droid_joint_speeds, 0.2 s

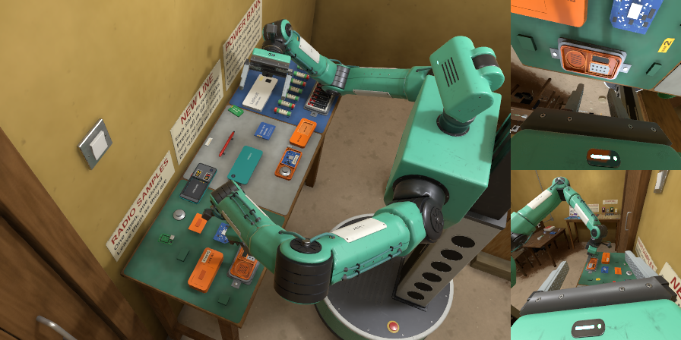R joints 59 14 -27 98 -74 76 -39, 558 35 338, -17 97 -18, 97 20 13, 110. L joints -42 131 24 113 123 -76 -144, 439 369 79, -38 4 -93, 0 -100 -4, 46. Torso joints 549. Base. Camera 227 870 1240, 22 -52 -82, -92 -39 0

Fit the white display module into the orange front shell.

[0.00, 0.00, 0.00, 0.00, 0.00, 0.00, 0.00, 0.00, 0.03, 0.00, 0.00, 0.01, 0.01, -0.02, 0.00, 0.58, 0.000, 0.000, 0.000, 0.00]
